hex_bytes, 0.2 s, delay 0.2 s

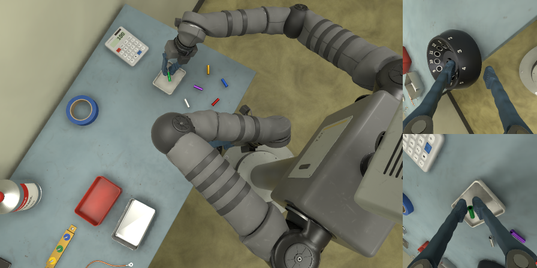R -127 982 396, -41 90 -17, 85 44 27, 12. L 62 993 116, -62 78 -7, 78 62 9, 60. Camera 1021, 0 99 16, 100 0 0

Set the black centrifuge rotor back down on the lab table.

7FC7FC810800800800F1F7FE8057FD80281D814977
